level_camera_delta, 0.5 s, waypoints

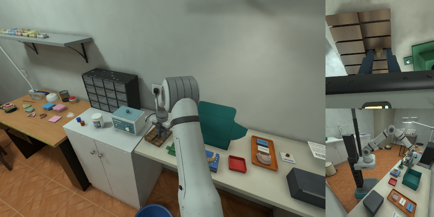R -4 656 682, 0 100 1, 83 1 -56, 26. Base. Camera 692, 0 56 83, 100 0 0

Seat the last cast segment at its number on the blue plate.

R500504500500500500495
